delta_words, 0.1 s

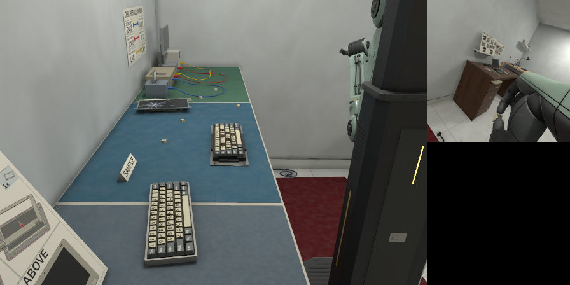R 717 364 1495, 24 91 35, 86 -36 36, 2, tips 20 39 129, 24 69 131, 8 54 76, -13 51 67. Base. Camera 505, 0 41 91, 100 0 0

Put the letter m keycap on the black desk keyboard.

R left 57 away 17 tipnear 2 ccw 11 tipright 1 close 2t501506498i501494497m500500500r500499501 B500500500
